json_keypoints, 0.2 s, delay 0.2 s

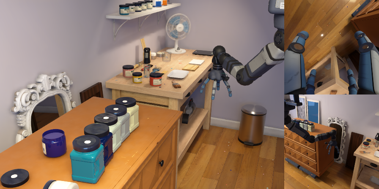R 374 332 107, 0 0 -100, 0 100 0, 150, tips 0 -86 147, 86 0 147, 0 86 147, -86 0 147. Base. Camera -1464 54 775, 87 36 -35, 38 -93 0
{"arm": {"points": [374.0, 332.0, 227.2, 374.0, 246.9, 107.3, 374.0, 417.0, 107.2], "thumb": [0.0, -85.8, 146.7], "index": [85.6, 0.0, 146.7], "middle": [0.0, 85.6, 146.8], "ring": [-85.6, 0.0, 146.8]}, "base": [0.0, 0.0, 0.000]}

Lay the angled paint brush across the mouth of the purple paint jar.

{"arm": {"points": [374.6, 332.7, 227.6, 374.6, 247.6, 107.6, 374.6, 417.7, 107.6]}, "base": [40.1, 58.5, -0.014]}
